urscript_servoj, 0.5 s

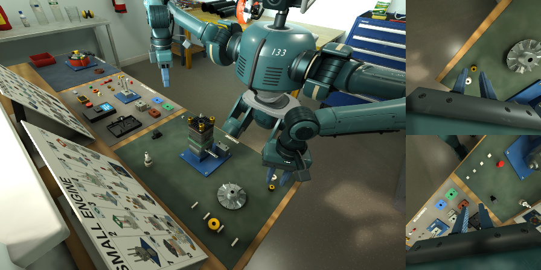R joints 137 55 -118 117 -62 89 88, 373 -232 186, 0 0 -100, 52 85 0, 25. L joints 121 58 -125 120 -81 75 84, 388 255 52, 0 0 -100, 47 -88 0, 28. Torso joints 263. Base. Camera 791 318 528, -56 -49 -67, -67 74 2
servoj([2.3838, 0.9522, -2.0576, 2.0499, -1.0861, 1.5526, 1.5274]) # right
rq_move(198) # right
servoj([2.1059, 1.0168, -2.1893, 2.0997, -1.4105, 1.3061, 1.4707]) # left
rq_move(191) # left
set_torso([0.263])
set_base([0.000, 0.000, 0.0000])

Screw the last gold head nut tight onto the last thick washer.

servoj([2.3807, 0.9505, -2.0590, 2.0505, -1.0884, 1.5500, 1.5302]) # right
servoj([1.9988, 1.0271, -2.1480, 2.1002, -1.4869, 1.2867, 1.4926]) # left
set_torso([0.264])
